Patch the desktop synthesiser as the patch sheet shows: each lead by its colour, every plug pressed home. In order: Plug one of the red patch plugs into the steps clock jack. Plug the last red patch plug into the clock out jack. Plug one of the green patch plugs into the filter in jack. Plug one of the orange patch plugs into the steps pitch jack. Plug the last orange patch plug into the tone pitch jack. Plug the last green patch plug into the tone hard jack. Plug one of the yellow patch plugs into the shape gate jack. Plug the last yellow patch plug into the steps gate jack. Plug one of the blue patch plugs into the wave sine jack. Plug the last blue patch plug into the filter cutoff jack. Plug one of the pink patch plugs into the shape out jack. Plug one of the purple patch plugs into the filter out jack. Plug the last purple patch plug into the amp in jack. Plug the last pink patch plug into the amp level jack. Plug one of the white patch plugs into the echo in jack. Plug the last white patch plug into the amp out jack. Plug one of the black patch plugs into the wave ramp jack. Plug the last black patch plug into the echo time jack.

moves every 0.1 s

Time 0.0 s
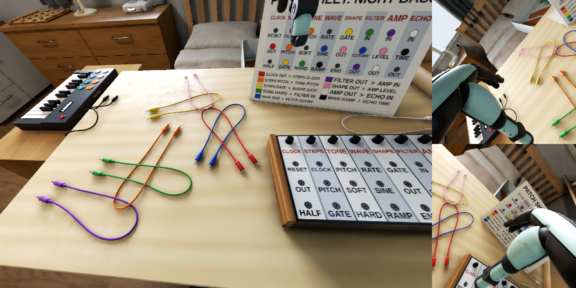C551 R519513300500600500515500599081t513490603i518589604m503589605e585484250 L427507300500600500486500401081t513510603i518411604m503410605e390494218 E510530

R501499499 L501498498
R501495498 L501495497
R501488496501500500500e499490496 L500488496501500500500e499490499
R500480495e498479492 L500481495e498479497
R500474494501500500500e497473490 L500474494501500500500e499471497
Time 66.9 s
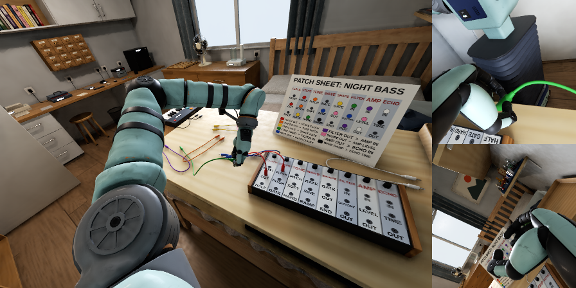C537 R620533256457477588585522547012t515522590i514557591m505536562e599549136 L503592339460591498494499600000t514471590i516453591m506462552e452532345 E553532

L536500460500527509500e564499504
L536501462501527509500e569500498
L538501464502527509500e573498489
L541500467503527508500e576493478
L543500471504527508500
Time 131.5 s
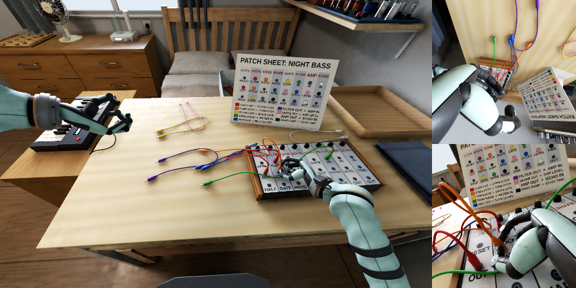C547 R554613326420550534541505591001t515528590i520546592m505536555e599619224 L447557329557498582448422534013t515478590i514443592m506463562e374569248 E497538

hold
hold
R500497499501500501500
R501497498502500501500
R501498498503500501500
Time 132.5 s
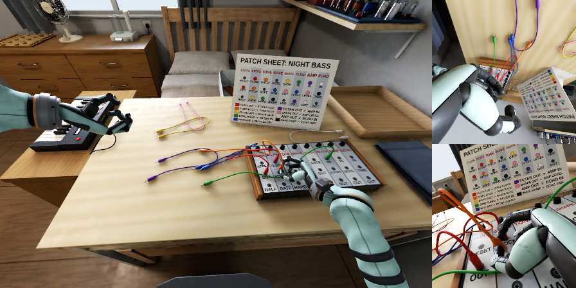C547 R554612325419546536541501591002t515528591i521545592m505538553e598619221 L447557329557498582448422534013t515478590i514443592m506463562e374569248 E497538

hold
R500499499t502510495i500492495
hold
R500498499501500500500
R500497500504500499500
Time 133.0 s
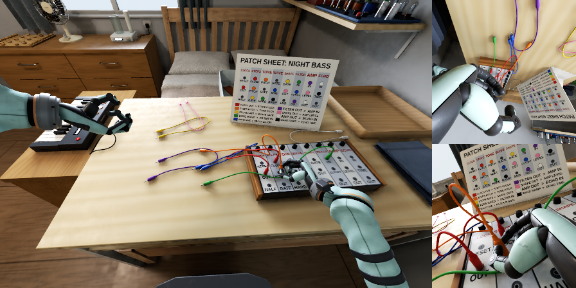C547 R554612325419545537541500591002t517527591i516546592m505538553e598619221 L447557329557498582448422534013t515478590i514443592m506463562e374569248 E497538

R499497502508500498500e492503497
R499498503511500498500
R499499502512499498500
R499499501510500498500
R500498501507500499500
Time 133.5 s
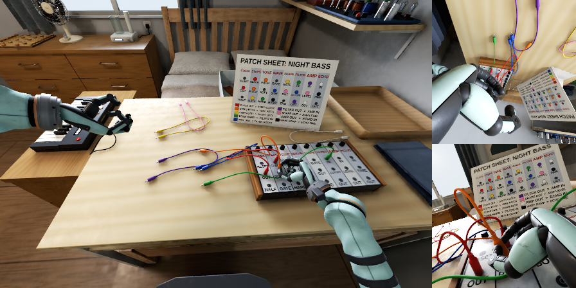C547 R554611327420541544540482590002t518527591i516546592m505538553e596620218 L447557329557498582448422534013t515478590i514443592m506463562e374569248 E497538

hold
R500499500501500500500
hold
hold
R500500499
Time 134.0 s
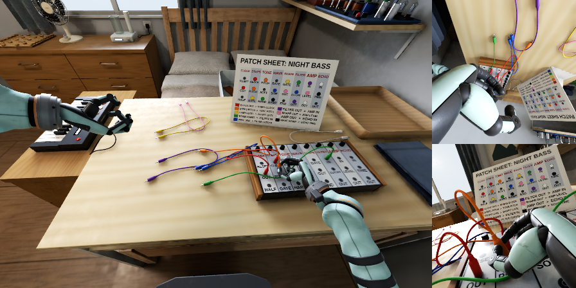C547 R554611328420540545540479589002t518527591i516546592m505538553e596620218 L447557329557498582448422534013t515478590i514443592m506463562e374569248 E497538

R500501499
R500501499
R500501499t499510495i501493496
R500501499
R501501499
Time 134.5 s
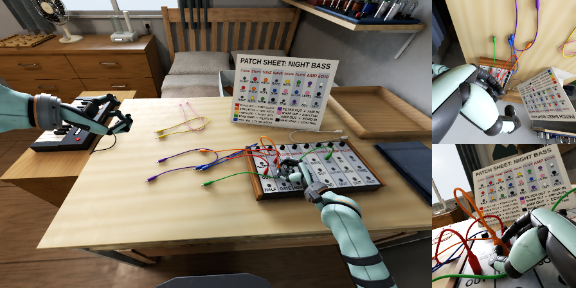C547 R553613328420540545540479589002t517527591i515546592m505538553e596620218 L447557329557498582448422534013t515478590i514443592m506463562e374569248 E497538

R503500498
R504500498
R505500498t499512494i502490495
R505500497t499514492i502489493
Rt499516491i503487492
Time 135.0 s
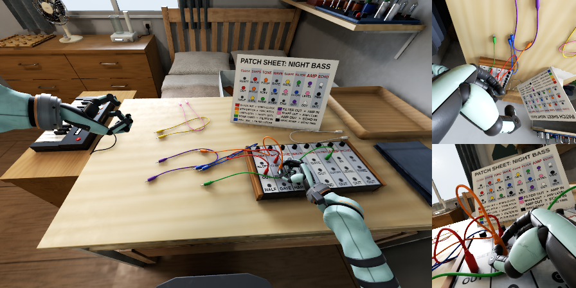C547 R555613327420540545540479589002t518527591i516546592m505538553e597619217 L447557330557498582448422534013t515478590i514443592m506463562e374569248 E497538

R502499499t499517489i503485490
Rt500519488i503483488
Rt500520487
hold
hold
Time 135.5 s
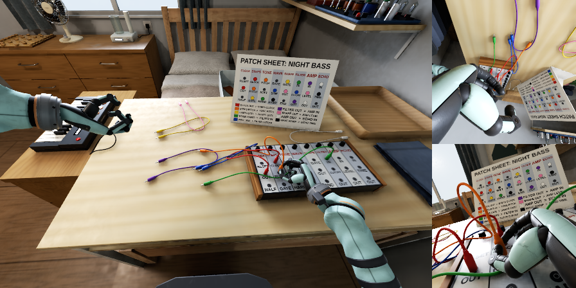C547 R555613327420540545540479589002t518528591i515546592m505538553e598619217 L447557329557498582448422534013t515478590i514443592m506463562e374569248 E497538

hold
hold
R502500498
R502501498
R501502498
R501503499
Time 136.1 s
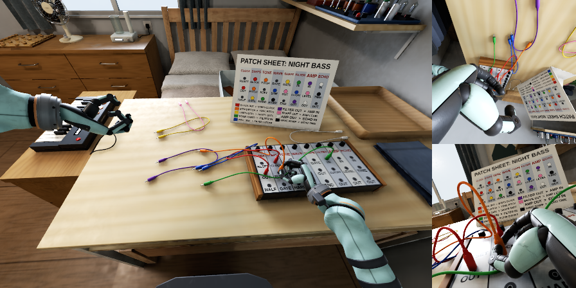C547 R555614327420540545540479589002t518528591i515547592m505538553e598618216 L447557329557498582448422534013t515478590i514443592m506463562e374569248 E497538

R501503499
hold
hold
hold
R501503499
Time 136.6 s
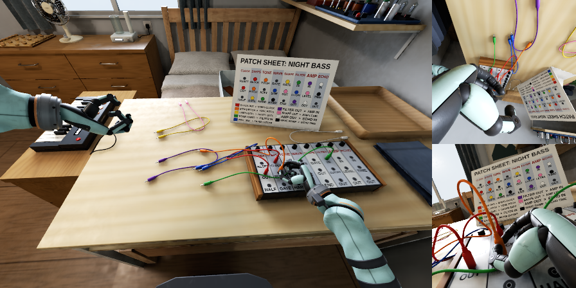C547 R555614327420540545540479589002t518528591i516547592m505538553e598618216 L447557330557498582448422534013t515478590i514443592m506463562e374569248 E497538

R501505499t498519486i504482487
R501506499
R501507499t499521487i505480486
R501506499
R501504499
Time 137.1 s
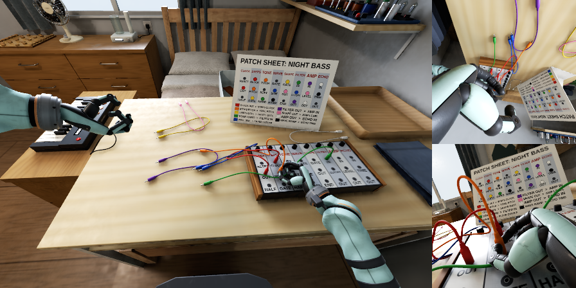C547 R556616327420539545540479589001t519529591i515547592m505538553e599618216 L447557330557498582448422534013t515478590i514443592m506463562e374569248 E497538

hold
hold
Rt499518488i504482487
R501501499t498509495i502492494m500500502
R501500499t496498499i500505498m500499505
R503497498t495493500i499510499m500498507
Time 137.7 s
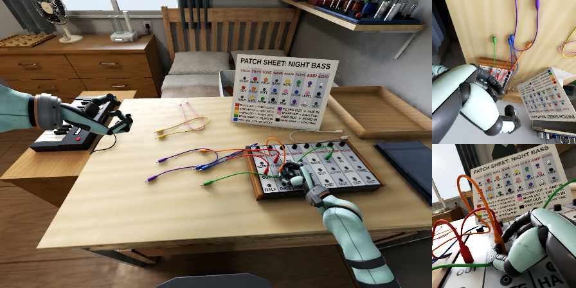C547 R556616326420540545540479589003t518528591i516549591m505537556e599618216 L447557330557498582448422534013t515478590i514443592m506463562e374569248 E497538

R506493496t494492501i498511500m500499506
R510489493t496493500m500500505
R512485491t499498499i499502500
R513481491
R514478492t501501500
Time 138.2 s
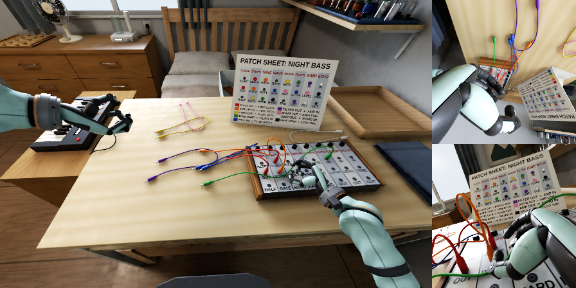C547 R562609323420540545540479589013t514521590i514557591m505537562e604614213 L447557329557498582448422534013t515478590i514443592m506463562e374569248 E497538

R513475493e512492497
R507475495
R502472499
R500461502501498496500
R499451503502495492500
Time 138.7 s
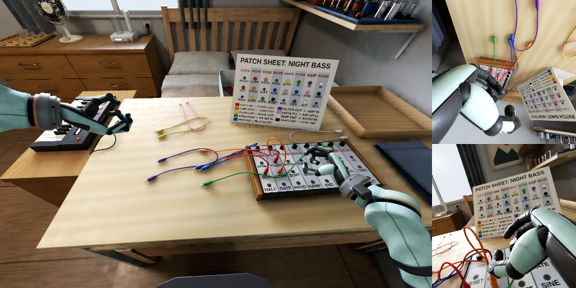C547 R564591322421543544537477590013t514522591i514557591m505537562e611610217 L447557329557498582448422534013t515478590i514443592m506463562e374569248 E497538

R498447503502493487500
R498446503503491484500
R498446503505491483500e535451537
R497446505506491483500
R495446509507492484500
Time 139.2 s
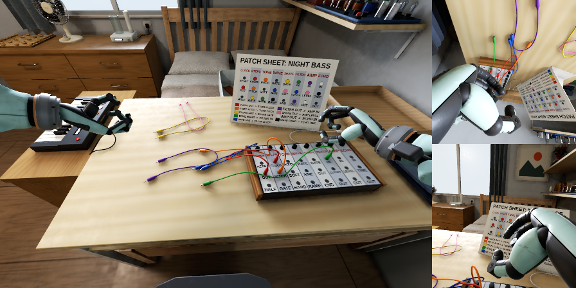C547 R563562325431563536512461591013t514522591i514557591m505537562e630585237 L447557329557498582448422534013t515478590i514443592m506463562e374569248 E497538

R494451514508493485500
R490469525509493485500
R486487536510493486500e494481541
R486500537509495490500e488499538
R488507531506497493500e487509530
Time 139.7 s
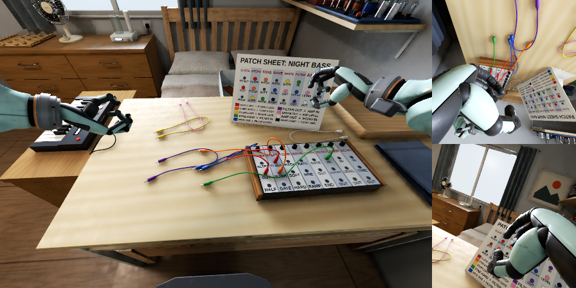C547 R557553341444573539490447584013t514522591i514557591m505537562e631568257 L447557329557498582448422534013t515478590i514443592m506463562e374569248 E497538

R491509522504499496500e488511522
R494507515e491511515
R496504507
hold
hold
hold
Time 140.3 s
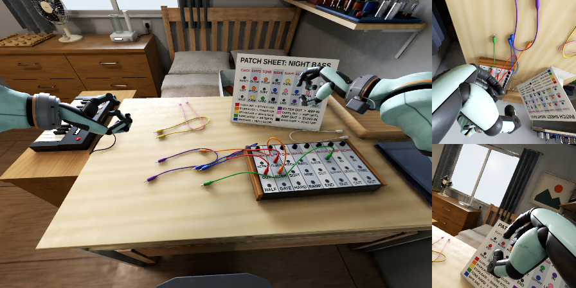C547 R555555347445573541489445583013t514522591i514557591m505537562e628571263 L447557329557498582448422534013t515478590i514443592m506463562e374569248 E497538

B499498499
B497491494
B494481488
B490470482
B487461477
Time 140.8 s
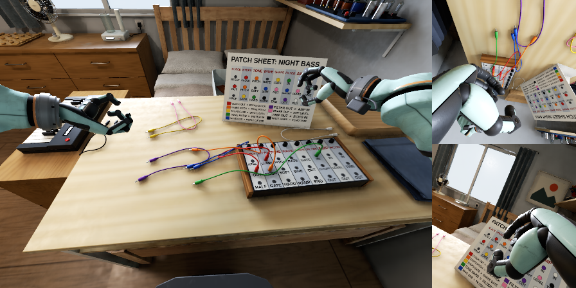C547 R555555347446573541489445583013t514522591i514557591m505537562e630571262 L448557329557497582447422534013t515478590i514443592m506463562e376569247 E497538

B484454472
B481448468
B480443465
B479440463
B478439462
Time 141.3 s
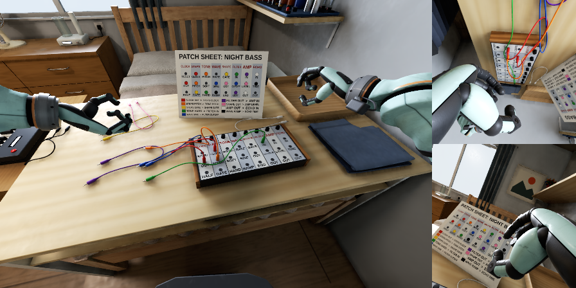C547 R555555347445573541489445583013t514522591i514557591m505537562e628571263 L448557329557498582448422534013t515478590i514443592m506463562e374569247 E497538

B478439462
B479441464
B480445466
B483451470
B486458474
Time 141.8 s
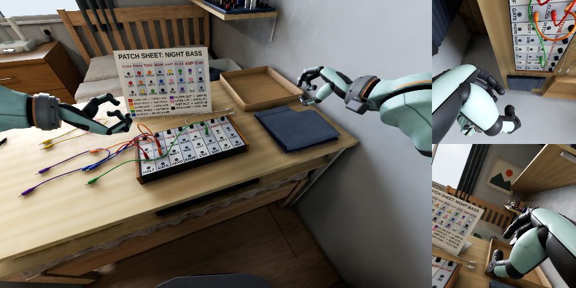C547 R554556347445573541489445583013t514522591i514557591m505537562e626571264 L447556329557498582448421534013t515478590i514443592m506463562e372569248 E497538

B488466479
B491475485
R497498499 B495486491
hold
hold
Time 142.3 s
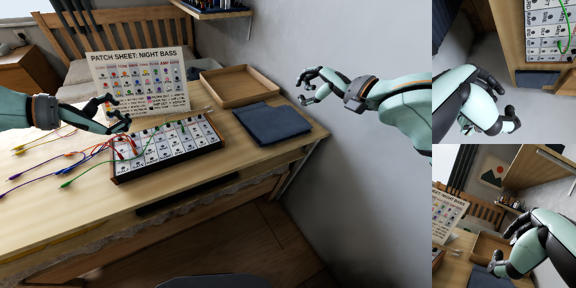C547 R554556348445573541489445583013t514522591i514557591m505537562e626571264 L447556329557498582448421534013t515478590i514443592m506463562e372569248 E497538

hold
hold
hold
hold
hold
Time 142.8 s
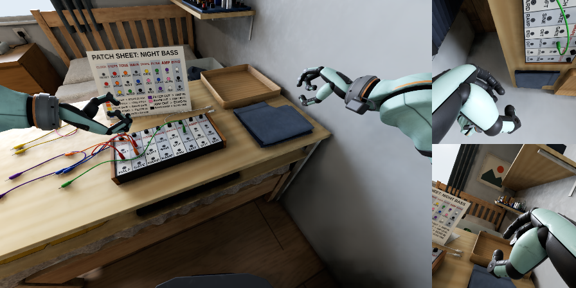C547 R555555347445573541489445583013t514522591i514557591m505537562e627571263 L447557329557498582448422534013t515478590i514443592m506463562e373569248 E497538

hold
L497479497
L495459495
L496458495500499500500
L498466496
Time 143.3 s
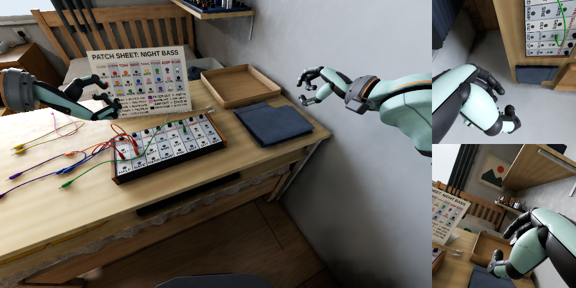C547 R555555347445573541489445583013t514522591i514557591m505537562e628571263 L446544328556498583448422534013t515478590i514443592m506463562e373561250 E497538

L498480498
L499493499
hold
hold
hold
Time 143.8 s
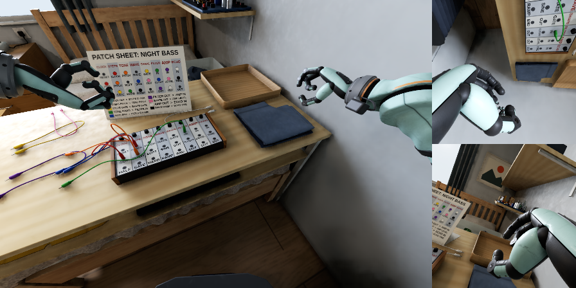C547 R555555347445573541489445583013t514522591i514557591m505537562e628571263 L446539328556498583448422534013t515478590i514443592m506463562e373559251 E497538

L501500499502501502500
L502503503505502506500
L503507507509504512500
L503512511514507518500
L503516513518510524500e501485505
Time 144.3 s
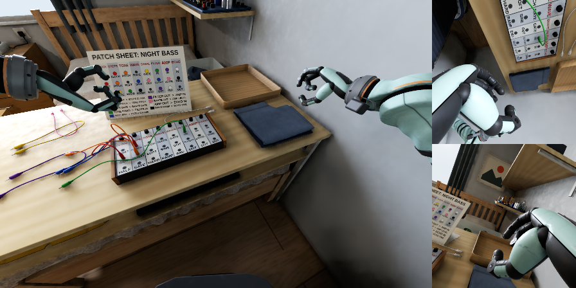C547 R555556347445573541489445583013t514522591i514557591m505537562e627571263 L447544332564498577470407522013t515478590i514443592m506463562e374556253 E497538

L501521515522513530500e501480504
L496525516524516536500e501478503
L490529515524519541500e501477502
L482533514524523546500e501475500
L473535512523526550500e502475499
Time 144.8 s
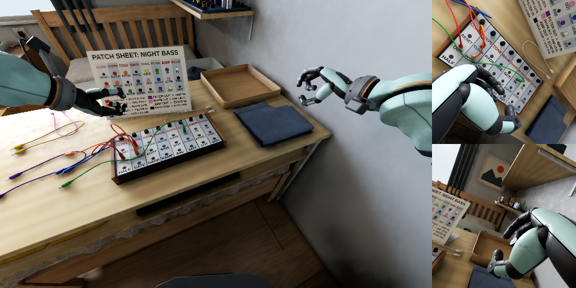C547 R555556347445573541489445583013t514522591i514557591m505537562e627571263 L442561340581527552544414476013t515478590i514443592m506463562e374544253 E497538

L463536508519529553500e500477495
Re499501501 L453536503514531554500e500478492
L444535498510531555500e500478489
L437532493505531554500e499482487
L434528488499530551500e498486485
